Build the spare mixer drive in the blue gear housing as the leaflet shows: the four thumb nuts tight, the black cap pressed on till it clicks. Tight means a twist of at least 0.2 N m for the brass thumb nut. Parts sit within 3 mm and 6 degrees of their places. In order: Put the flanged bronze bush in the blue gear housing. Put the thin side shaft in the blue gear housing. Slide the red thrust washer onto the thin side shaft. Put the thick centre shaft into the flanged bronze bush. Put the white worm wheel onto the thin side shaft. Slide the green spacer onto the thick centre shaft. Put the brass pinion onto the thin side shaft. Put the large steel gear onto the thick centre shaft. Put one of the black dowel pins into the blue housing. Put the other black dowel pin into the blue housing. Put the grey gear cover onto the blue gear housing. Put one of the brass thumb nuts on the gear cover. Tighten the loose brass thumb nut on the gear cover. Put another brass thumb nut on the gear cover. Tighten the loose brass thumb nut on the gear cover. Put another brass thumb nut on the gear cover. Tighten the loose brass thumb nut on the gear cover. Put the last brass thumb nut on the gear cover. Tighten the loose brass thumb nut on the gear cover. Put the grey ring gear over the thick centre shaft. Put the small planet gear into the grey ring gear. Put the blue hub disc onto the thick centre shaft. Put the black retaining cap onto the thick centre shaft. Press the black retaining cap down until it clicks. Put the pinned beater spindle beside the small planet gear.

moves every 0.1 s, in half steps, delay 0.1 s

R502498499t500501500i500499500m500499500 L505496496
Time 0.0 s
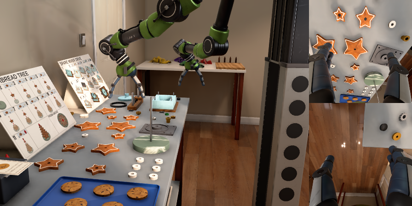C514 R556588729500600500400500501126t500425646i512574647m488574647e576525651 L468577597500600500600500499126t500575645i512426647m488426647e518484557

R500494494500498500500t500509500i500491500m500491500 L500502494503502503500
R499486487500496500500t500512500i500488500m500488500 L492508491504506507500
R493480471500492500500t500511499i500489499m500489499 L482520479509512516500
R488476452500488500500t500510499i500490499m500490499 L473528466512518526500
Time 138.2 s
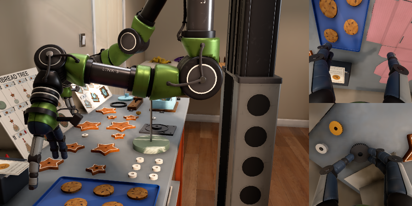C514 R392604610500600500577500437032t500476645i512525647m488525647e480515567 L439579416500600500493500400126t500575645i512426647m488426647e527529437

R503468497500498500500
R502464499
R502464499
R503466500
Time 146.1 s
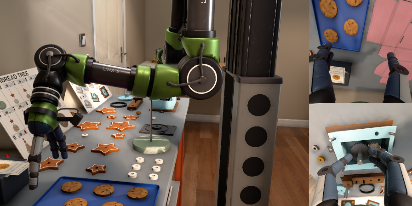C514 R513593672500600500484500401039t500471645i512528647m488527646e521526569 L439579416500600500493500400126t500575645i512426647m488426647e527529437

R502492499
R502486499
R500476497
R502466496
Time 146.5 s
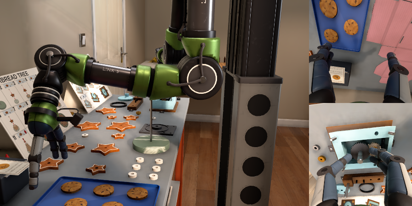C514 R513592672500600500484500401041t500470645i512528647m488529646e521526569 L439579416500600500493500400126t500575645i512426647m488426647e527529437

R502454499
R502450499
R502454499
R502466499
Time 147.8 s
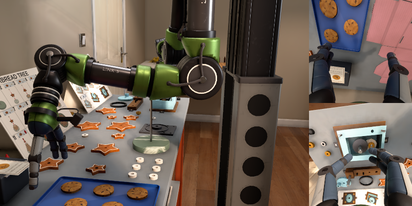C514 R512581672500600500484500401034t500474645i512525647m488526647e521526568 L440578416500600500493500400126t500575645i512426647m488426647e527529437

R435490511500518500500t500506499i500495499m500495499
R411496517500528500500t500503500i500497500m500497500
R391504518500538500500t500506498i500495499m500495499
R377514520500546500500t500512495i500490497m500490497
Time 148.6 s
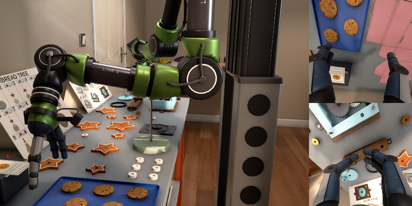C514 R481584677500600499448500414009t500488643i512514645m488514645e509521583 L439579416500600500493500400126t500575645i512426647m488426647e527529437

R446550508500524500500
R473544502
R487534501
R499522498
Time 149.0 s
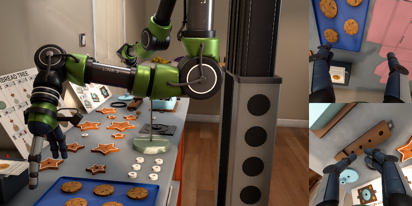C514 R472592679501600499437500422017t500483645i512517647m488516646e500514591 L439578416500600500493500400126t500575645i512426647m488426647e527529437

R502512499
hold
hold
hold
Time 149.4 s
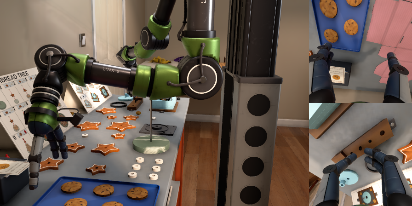C514 R471595679500600499437500422017t500483645i512517647m488516646e499513593 L440579416500600500493500400126t500575645i512426647m488426647e527529437

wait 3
R500506497
R500514497501500502500
R500526497
R502532499
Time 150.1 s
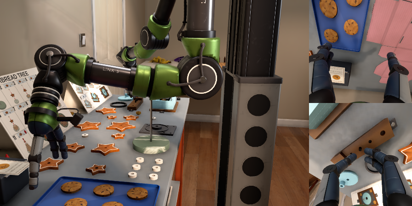C514 R471596679500600499437500422017t500483645i512517647m488516647e499513593 L440578416500600500493500400126t500575645i512426647m488426647e527529437

R502530499
R502524499
R503516497
hold
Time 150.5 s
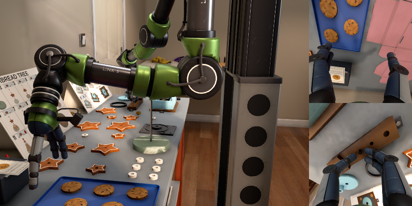C514 R471601679500600500437500422017t500483645i512517647m488516647e498512595 L439578416500600500493500400126t500575645i512426647m488426647e527529437

R502502499
hold
hold
hold
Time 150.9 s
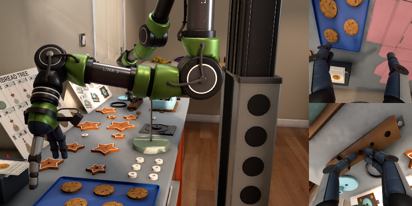C514 R471602679500600500437500422017t500483645i512517647m488516647e498511596 L440579416500600500493500400126t500575645i512426647m488426647e527529437

Rt500503500i500496500m500496500
Rt500504500i500495500m500495500
Rt500504500i500495500m500495500
Rt500504500i500495500m500495500
Rt500504500i500495500m500495500
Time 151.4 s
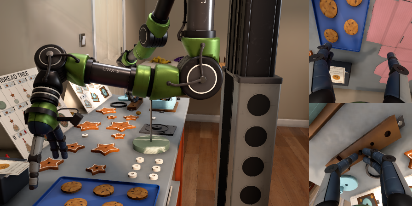C514 R471602679500600500437500422008t500486645i512512647m488512647e498511596 L439578416500600500493500400126t500575645i512426647m488426647e527529437

Rt500504500i500495500m500495500
Rt500504500i500494500m500495500
Rt500501500i500498499m500499500
Rt500503499i500496498m500498499
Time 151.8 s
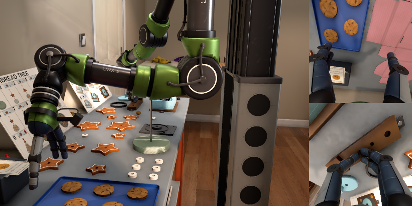C514 R471602679500600500437500422000t500490646i512509648m488506647e498511596 L439578416500600500493500400126t500575645i512426647m488426647e527529437

Rt500504497i500495497m500498498
Rt500506498i500494498m500496499
R503496497t500505498m500497499
R503492497i500494498
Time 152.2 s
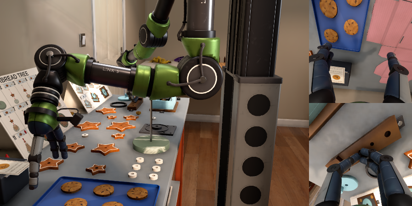C514 R471602679500600500437500422000t500491645i512509647m488504645e498511596 L439578416500600500493500400126t500575645i512426647m488426647e527529437

R503488497
R502482499
R502476499
R502470499
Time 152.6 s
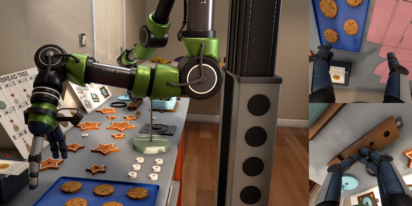C514 R471601679500600500437500422000t500492645i512509647m488503645e498512595 L439578416500600500493500400126t500575645i512426647m488426647e527529437

R500466497
R502466496
R502470496
R503478497
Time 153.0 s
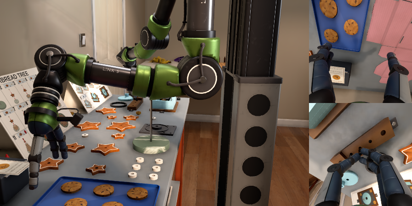C514 R471596679500600500437500422000t500492645i512509647m488503645e499513593 L440578416500600500493500400126t500575645i512426647m488426647e527529437

hold
R502492499
R502496499
hold
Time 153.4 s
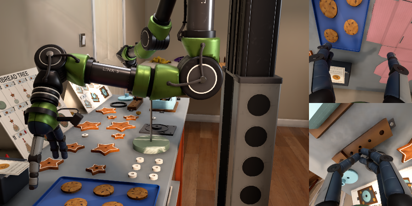C514 R471594679500600500437500422000t500492645i512509647m488503645e500514592 L439578416500600500493500400126t500575645i512426647m488426647e527529437

Rt500503499i500492497
hold
R505492496
R509482495500502500500
R522472489499504498500
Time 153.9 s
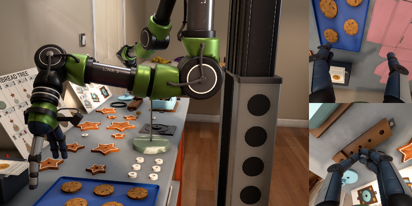C514 R471594679500600500437500422000t500491645i512508647m488503645e500514592 L439578416500600500493500400126t500575645i512426647m488426647e527529437

R538462480497508500500
R563460469493512501500
R587462456491516502500
R601470449489518502500
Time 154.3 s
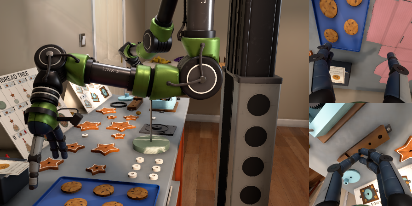C514 R476589677500600498434499425000t500491645i512508647m488503645e503517588 L439579416500600500493500400126t500575645i512426647m488426647e527529437

R609480445489518502500
R598492448489516502500
R581504459493514501500
R556512470
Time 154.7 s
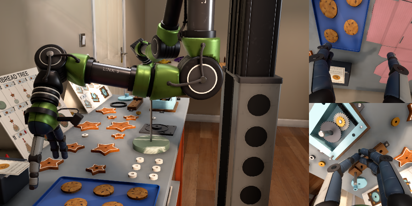C514 R492585669498600493427493432000t500491645i512508647m488503645e512522580 L440578416500600500493500400126t500575645i512426647m488426647e527529437

R531518484497504500500
R516520491
R506514498
R503508497
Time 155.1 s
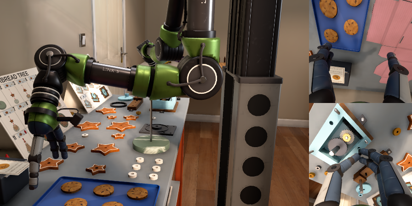C514 R499588665497600491425492434000t500491645i512508647m488503645e514524577 L439579416500600500493500400126t500575645i512426647m488426647e527529437

hold
hold
hold
hold
hold
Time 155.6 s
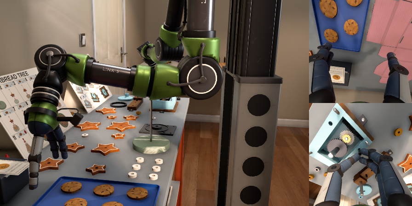C514 R499589665497599490425492435000t500491645i512508647m488503645e514523577 L439579416500600500493500400126t500575645i512426647m488426647e527529437

hold
R502500499
R503504497501500502500
R503506497
R503506497
R502504499
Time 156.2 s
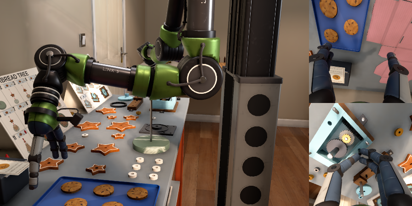C514 R499590665497600491425492434000t500491645i512508647m488503645e514524577 L439578416500600500493500400126t500575645i512426647m488426647e527529437

R502504499
R502504499
hold
hold
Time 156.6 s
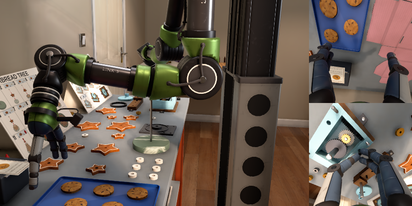C514 R499591665497600491425492434000t500491645i512508647m488503645e514524577 L439579416500600500493500400126t500575645i512426647m488426647e527529437

hold
R503502497
R503506497
R503510497
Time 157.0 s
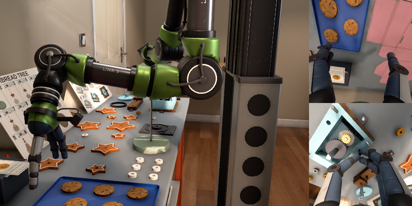C514 R499591665497600491425492434000t500491645i512508647m488503645e514524577 L439578416500600500493500400126t500575645i512426647m488426647e527529437

R502508499
Rt500502499i500493497m500501500
Rt500501500i500495498
hold
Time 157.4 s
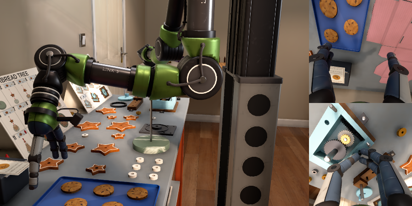C514 R499593665497600491425492435000t500491645i512508647m488503645e514523577 L439579416500600500493500400126t500575645i512426647m488426647e527529437

hold
Rt500501499i500497499
Ri500501500
Rt500499500i500502500m500501500
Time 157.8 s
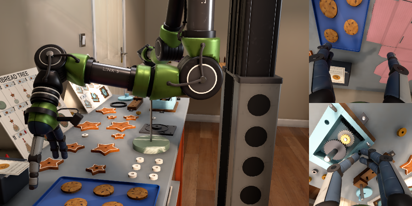C514 R499593665497600491425492434000t500490645i512508647m488504645e514523577 L439578416500600500493500400126t500575645i512426647m488426647e527529437

Rt500497500i500503500m500503500
Rt500496500i500503500m500505500
Rt500496500i500504500m500507501
Rm500507501
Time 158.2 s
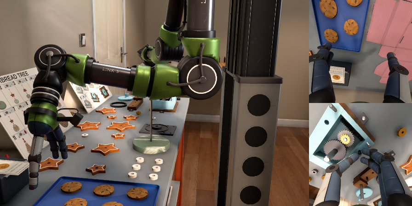C514 R499593665497600491425492434005t500487645i512512647m488507645e514523577 L439579416500600500493500400126t500575645i512426647m488426647e527529437

Ri500502499
hold
R502494499m500502500
R502486499
R502478499
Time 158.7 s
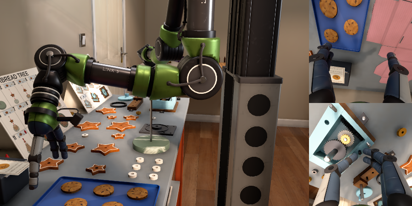C514 R499593665497600491425492435011t500485645i512514646m488513646e514523577 L439579416500600500493500400126t500575645i512426647m488426647e527529437

R503472497
R503470497
R503474497
R502480499
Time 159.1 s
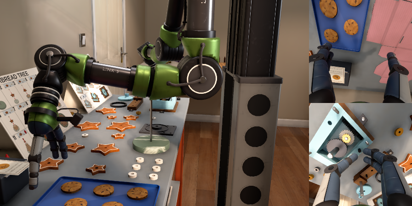C514 R499589665497600491425492435012t500485645i512514646m488514646e515524577 L439578416500600500493500400126t500575645i512426647m488426647e527529437

hold
hold
hold
R503496497
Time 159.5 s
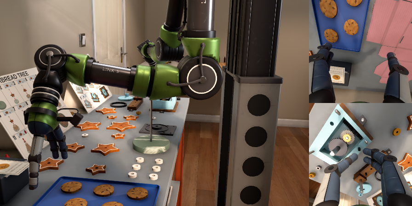C514 R499587665497600491425492434012t500485645i512514646m488514646e515524577 L439579416500600500493500400126t500575645i512426647m488426647e527529437

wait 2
R502488499
R502476499
R502456499
R503438497
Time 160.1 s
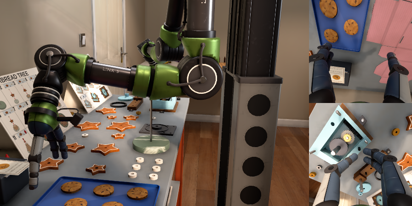C514 R499585665497600491425492435012t500485645i512514646m488514646e515524576 L439579416500600500493500400126t500575645i512426647m488426647e527529437

R503426497
R503424497
R500436497
R500454497
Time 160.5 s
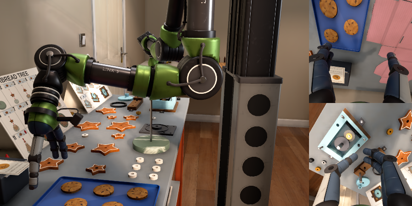C514 R499575665497600491425492434012t500485645i512514646m488514646e515524576 L439578416500600500493500400126t500575645i512426647m488426647e527529437

R502472499
hold
hold
hold
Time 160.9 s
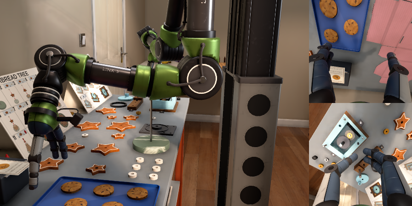C514 R499569665497600491425492434012t500485645i512514646m488514646e514524577 L439579416500600500493500400126t500575645i512426647m488426647e527529437

hold
B499498500
B495494500
B489488500
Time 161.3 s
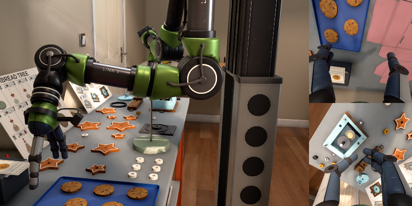C514 R500569665497600491425492434012t500485645i512514646m488514646e515523577 L440579417500600500493500400126t500575645i512426647m488426647e527529438

B483481500
B478474500
B473468500
B468462499
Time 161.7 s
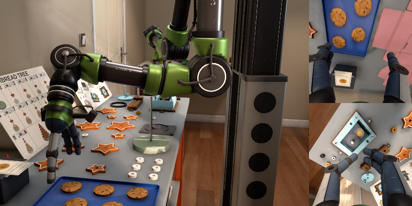C514 R508569674497600491425492434012t500485645i512514646m488514646e522524585 L448579425500600500493500400126t500575645i512426647m488426647e534529445

B464458499
B461455500
B459452500
B457449499
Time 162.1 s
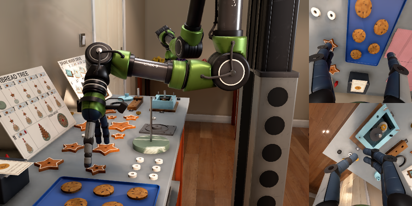C514 R525569693497600491425492435012t500485645i512514646m488514646e537524603 L464579445500600500493500400126t500575645i512426647m488426647e550529463

B456448499
B455448500
B455448500
B456449499
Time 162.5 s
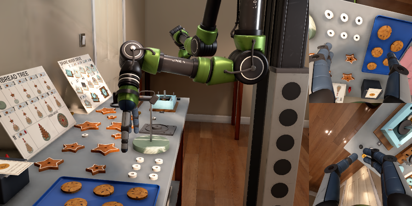C514 R545569716497600491425492435012t500485645i512514646m488514646e557523625 L484578467500600500493500400126t500575645i512426647m488426647e569529485

B458451499
B461454500
B464458500
B468462500
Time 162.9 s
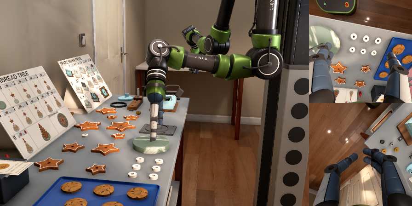C514 R564569737497600491425491435012t500485645i512514646m488514646e576524646 L503578488500600500492500400126t500575645i512426647m488426647e588529506

B472467500
B477473500
B482479499
B488486499
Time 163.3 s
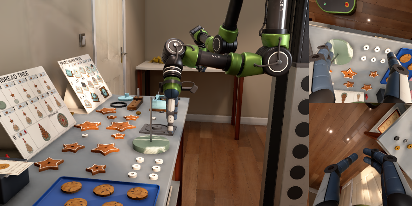C514 R575569749497600491425491435012t500485645i512514646m488514646e589524660 L514578501500600500492500400126t500575645i512426647m488426647e601529521

B494493500
hold
hold
hold
